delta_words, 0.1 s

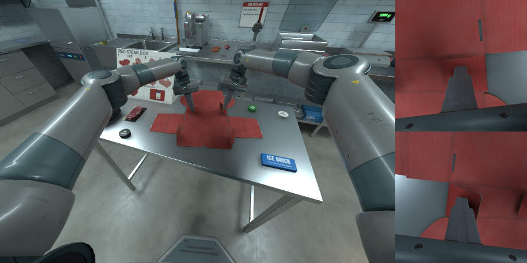R 157 435 641, -17 98 2, -98 -17 8, 0. L -30 465 657, 24 97 -1, -97 24 8, 0. Base. Head 4 45. Camera 486, 0 71 71, 100 0 0

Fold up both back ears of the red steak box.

R left 18 down 30 away 3 tipleft 4 open 1 L right 1 down 7 tipaway 0 open 1 B500500500
